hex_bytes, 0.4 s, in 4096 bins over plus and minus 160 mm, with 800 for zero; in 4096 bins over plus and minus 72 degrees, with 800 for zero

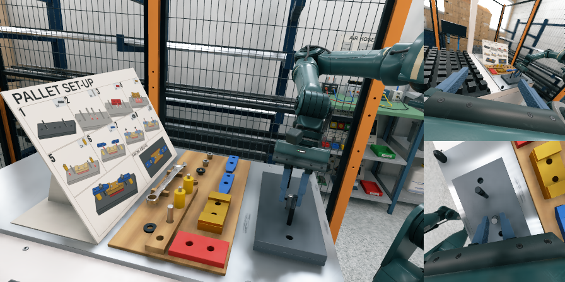R 201 320 506, -14 94 -32, -93 -1 38, 24. L 370 89 -32, -72 7 70, 70 -3 72, 110. Base. Camera 376, 3 37 93, 100 -8 0

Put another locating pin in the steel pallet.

9378C3657800800800BE1800800800800800800000800800800
